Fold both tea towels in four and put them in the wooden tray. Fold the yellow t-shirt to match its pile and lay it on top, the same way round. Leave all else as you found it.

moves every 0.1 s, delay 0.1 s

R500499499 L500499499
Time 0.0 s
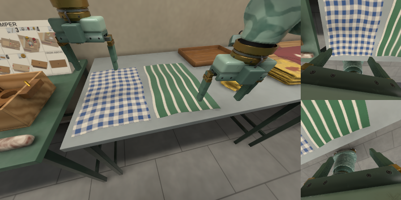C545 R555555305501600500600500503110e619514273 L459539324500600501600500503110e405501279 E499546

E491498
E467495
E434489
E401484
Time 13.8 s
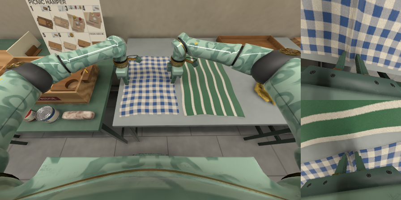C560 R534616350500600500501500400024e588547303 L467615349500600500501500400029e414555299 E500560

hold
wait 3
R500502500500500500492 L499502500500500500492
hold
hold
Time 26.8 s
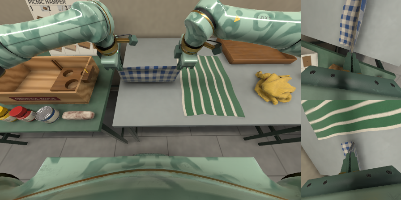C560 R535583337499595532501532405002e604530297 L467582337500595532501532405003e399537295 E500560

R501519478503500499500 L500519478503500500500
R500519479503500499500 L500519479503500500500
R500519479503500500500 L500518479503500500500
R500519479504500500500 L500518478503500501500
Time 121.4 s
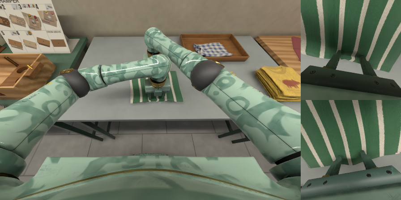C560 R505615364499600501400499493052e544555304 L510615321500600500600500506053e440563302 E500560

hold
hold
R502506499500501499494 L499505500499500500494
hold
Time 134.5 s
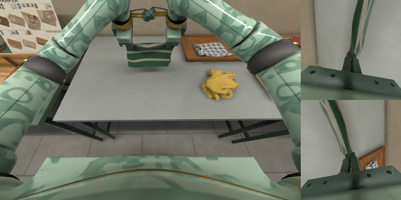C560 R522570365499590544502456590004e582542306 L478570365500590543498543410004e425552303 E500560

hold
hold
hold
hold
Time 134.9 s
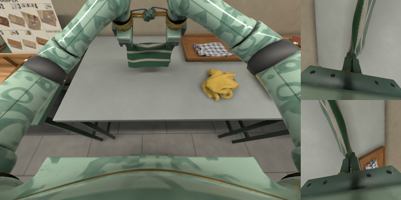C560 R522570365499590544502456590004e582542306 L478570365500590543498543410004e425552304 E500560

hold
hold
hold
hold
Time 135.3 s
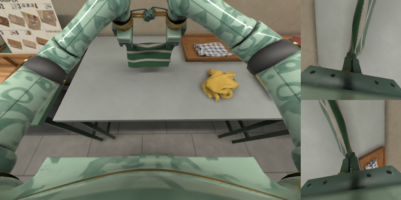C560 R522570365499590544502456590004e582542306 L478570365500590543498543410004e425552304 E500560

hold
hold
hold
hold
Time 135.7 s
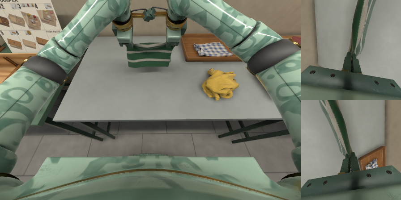C560 R522570365499590544502456590004e582542306 L478570365500590543498543410004e425552304 E500560

B501496500
B503488500
B506479500
B508471500
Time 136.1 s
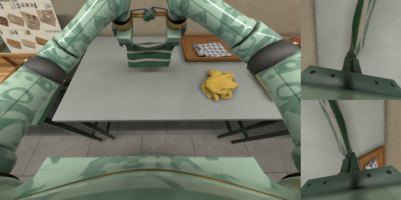C560 R522570365500590544502456590004e584542306 L479570365500590543498543410004e427553304 E500560

B510464500
B512457500
B513451500
B515446500
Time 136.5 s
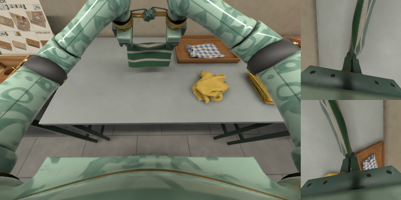C560 R522570365500590544502456590004e585542306 L479570365500590543498543410004e429552304 E500560

B516442500
B517438500
B518435500
B519433500
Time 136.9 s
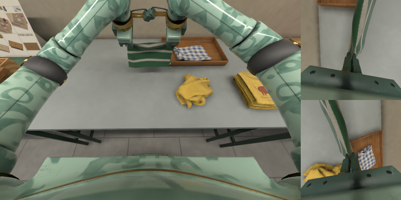C560 R522570365500590544502456590004e582542306 L478570365500590543498543410004e426552304 E500560

B518433500
B518434500
L500499499 B517437500
B517439499
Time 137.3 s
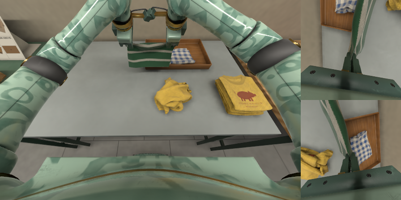C560 R522570365499590544502456590004e585542307 L478570365500590543498543410004e428552304 E500560

B516443500
B514448500
B512454500
B511460500
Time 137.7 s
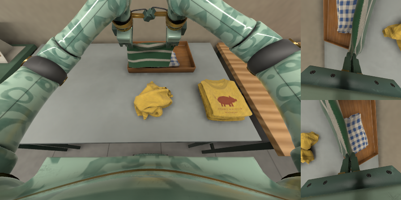C560 R522570365499590543502457590004e584542306 L478570365500590543498543410004e427552304 E500560

B509467500
B507475500
B505483500
B502492500
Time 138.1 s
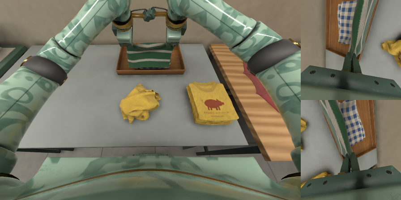C560 R522570365499590543502457590004e582542306 L478570365499590543498543410004e425552304 E500560

hold
hold
hold
hold
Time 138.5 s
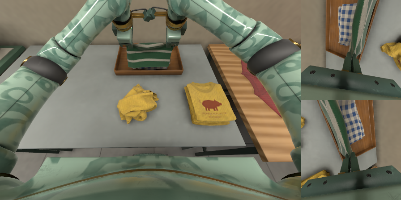C560 R522570365499590544502456590004e582542306 L478570365500590543498543410004e426553304 E500560

hold
hold
hold
hold
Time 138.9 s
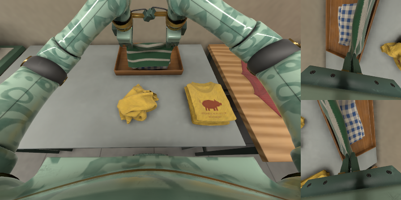C560 R522570365499590544502456590004e582542306 L478570365500590543498543410004e425552304 E500560

hold
hold
hold
R500499506502500500500 L499499506502500500500
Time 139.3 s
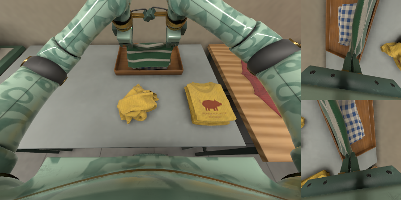C560 R522570365499590544502456590004e582542306 L478570365500590543498543410004e425552304 E500560

R500499514504500500500 L499499515505500500500
R500499521507501500500 L498499522507500500500
R500499526509501500500 L498498527508500501500
R500498527509500500500 L498498530509500501500
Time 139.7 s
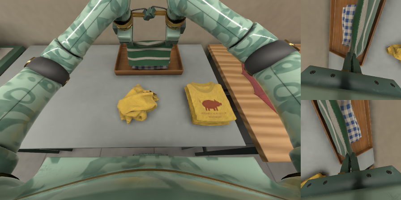C560 R522570372499587550502450587004e579544306 L478570372500587549498549413004e428554304 E500560

R501498528509500500500 L498497530510501500500
R500498528510500500500 L498497529510500500500
R500498528510500500500 L497498529510500500500
R501499528509501500500 L498498529510500500500
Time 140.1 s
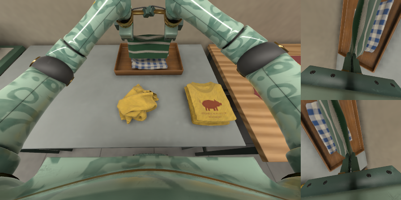C560 R521569385499580560502440580004e575545307 L477569385500580560498560420004e431553304 E500560

R501499529509501499500 L498499530509500500500
R501501532508500499500 L498501533508500501500
R502503533507500500500 L498503534508500501500
R502506530508500500500 L499505530508500500500
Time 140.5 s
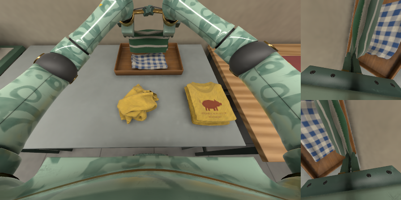C560 R521570398499573568502432573004e568544308 L477570399500573569497569427004e437550306 E500560

R501508525508500500500 L498508524508499500500
R501513514506501500500 L498513513506499500500
R502518502505501499500 L498518503504500500500
R502522494 L499522495503500501500
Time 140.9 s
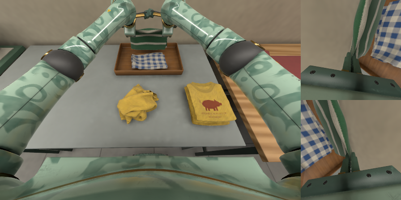C560 R521575407499566575503425566004e564547307 L477575408500566575498575434004e439552305 E500560

R502524490502500500500 L499524489502500501500
R501523485 L498523484502500500500
R501520481501500500500 L498521480
R501518478 L498518478
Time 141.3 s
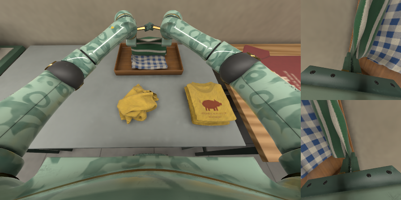C560 R521584403499565576502424565004e568553306 L477584404500564577497577436004e435559303 E500560

R502518477501501500500 L499518477
R502518478 L499518477
R502519478501500499500e515512493 L499518478501499500500
R501518479502500499500 L498518479
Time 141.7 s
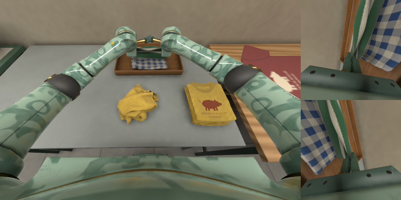C560 R521593393499564577503423564004e577561302 L477593393500564577497577436004e427569297 E500560

R501518479 L499519478502500500500e487514489
R501519479502501500500 L498519478
R501518479 L498517479502500501500
R501513484502500500500 L499514484
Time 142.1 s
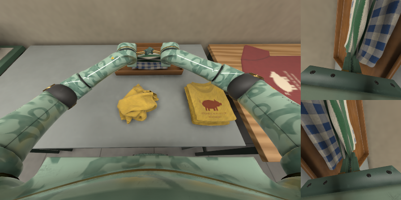C560 R521602384499562579503421562004e581568298 L477601384500562579497579438004e422576292 E500560

R502508490 L499509490501499500500
R501505495 L499504495
R501501498
hold
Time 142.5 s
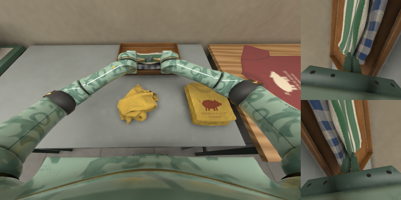C560 R521605380499561579502421561004e583569297 L477605381500561580498580439004e422578291 E500560

L499499499
R501499500500500500510 L499499499500500500510
R501500499500500500508 L499500499500500500509
R501500498500501500510 L500500498500500500510
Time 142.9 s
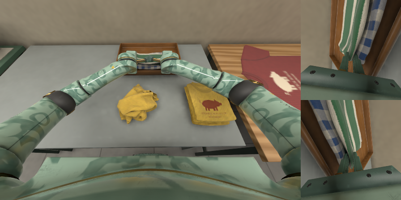C560 R522605380499561579502421561014e583569297 L477605381500561579498579439014e421578291 E500560

R500500497 L500501497
R499500498
R500500499
hold
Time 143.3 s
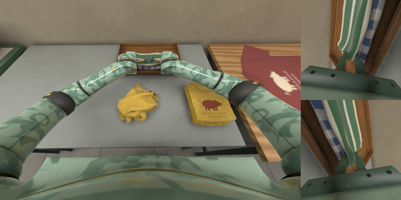C560 R522606379499561579503421561024e583570296 L477605380499561579497579439024e421578290 E500560

hold
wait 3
R500493491 L500492491500500500503
R500485482500499500506 L500485482500500500506
R500480477497500500500 L500480477497500500500
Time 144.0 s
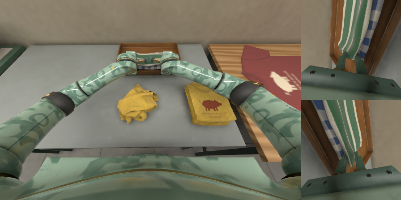C560 R522602375499561579503421561031e585570295 L477602376500561579497579439030e420578289 E500560

R499478476494500500504 L500479477493500500505
R499479479489500500500 L500480480489499500500
R500482482485500500500 L500481482486499500500
R501482484484500500500 L499482483484500500500
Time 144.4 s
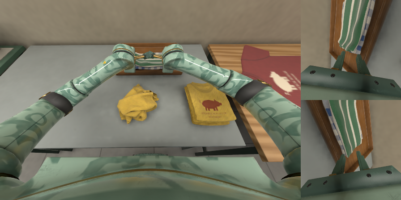C560 R522595367499570571502429570035e587568296 L477594368499570572498572430035e419578290 E500560

R503482485484500499500 L497483483484500500503
R506482486484500499500e500480509 L494483483484499500500
R509482485484500500503 L491483483484499500500
R514482485484499500500 L487483483484499500500
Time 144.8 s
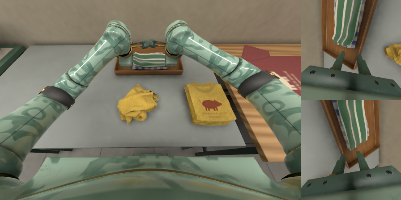C560 R524587361500585553502447585036e586562299 L475587361499585553499553415038e422574293 E500560

R518482485484499500500 L484482484484499500500
R521482485484500500500 L481482485483499500500
R524482485484500500500 L478483485483499500503e477462508
R527482485484499500500 L475484485484499500500e473459505
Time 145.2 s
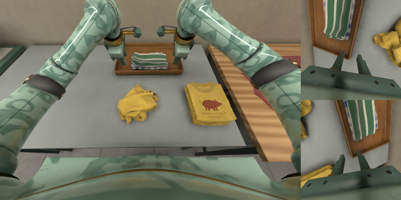C560 R534579354499596529500471596038e592550301 L467579353499596529500529404041e415560298 E500560

R529483486484499500503 L474484486484499499500e474460501
R524487490487500499500 L479487489487499499500
R516491494492500499500 L485491493492499500500
R508496496496500500500 L492496497496500500500
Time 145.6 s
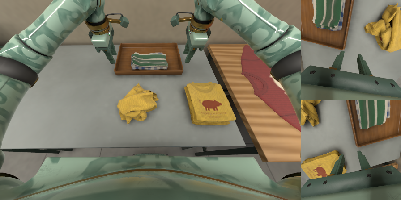C560 R543574350500599512499488599041e597543300 L458574349500599513501513401041e408548298 E500560

L497498499
hold
hold
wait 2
R492501492499500500500
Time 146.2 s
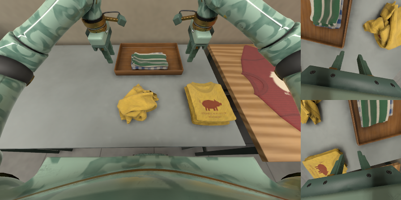C560 R545574349500599510499490599041e598541300 L457574348500599510501510401041e407547298 E500560

R482503484498500500503
R473506477498500500500
R468510472498500500504
R468514471497500500500
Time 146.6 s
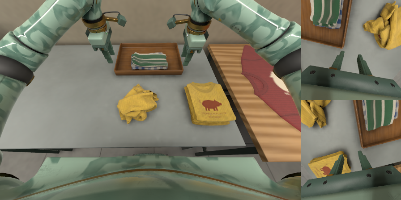C560 R538575343500600508499492600044e596541301 L457574348500599510501510401041e407547298 E500560

R471516473497500500503
R473519474497500500500e485512505
R474521476497500500503
R476523478497500500500
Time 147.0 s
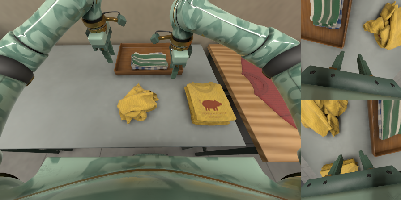C560 R523584329501600503499497600052e588545303 L457573348500599510501510401041e407546298 E500560

R478524480497500501500
R480528481
R483531484
R487526489500500500500
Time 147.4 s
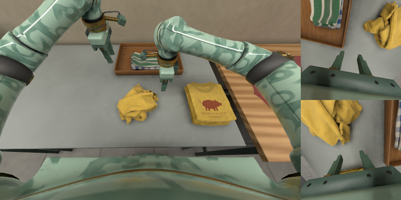C560 R514595321500600500499500600052e583553303 L457573348500599510501510401041e407546298 E500560

R493518493e493516497
R497508496e497510497
hold
R500500500
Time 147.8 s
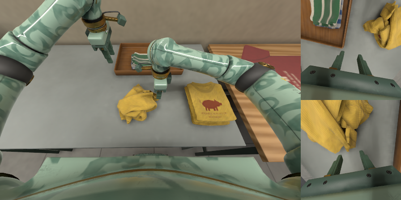C560 R511602318500600500499500600052e581557302 L457573348500599510501510401041e407546298 E500560

R500500500
R500500500500500500497
R500504500
R499509500
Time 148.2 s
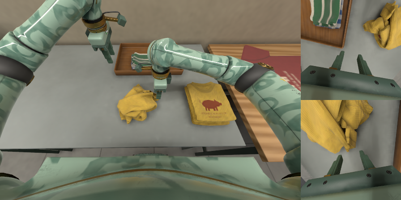C560 R511602319500600500499500600049e581557302 L457574348500599510501510401041e407547298 E500560

R498514500
R498518500
R498520499
R497518499
